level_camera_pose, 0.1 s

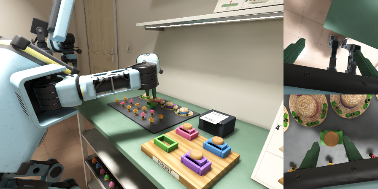R 57 322 980, 14 99 10, 61 0 -79, 52. L -453 202 1071, 0 100 0, 73 0 -69, 110. Base. Camera 407, 0 31 95, 100 0 0
R514581495514599510561500421052 L387550518500600500573500431110 B500500500

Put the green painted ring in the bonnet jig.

R515584495514598511562500422052
